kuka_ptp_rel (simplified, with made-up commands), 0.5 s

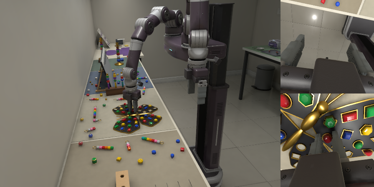R joints -43 77 18 59 0 26 -13, 395 126 21, 0 0 -100, 83 -56 0, 22. L joints 71 20 31 111 0 19 -72, 162 492 240, 0 0 -100, 0 -100 0, 94. Torso joints 865. Base. Camera 470 1239 599, -10 -91 -40, -99 14 -6

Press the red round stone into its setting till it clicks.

R: PTP_REL {A1 -0.93, A2 -3.10, A3 0.95, A4 2.60, A5 0.00, A6 -0.47, A7 0.94}
L: PTP_REL {A1 0.05, A2 -0.05, A3 0.02, A4 0.06, A5 0.04, A6 -0.04, A7 -0.08}
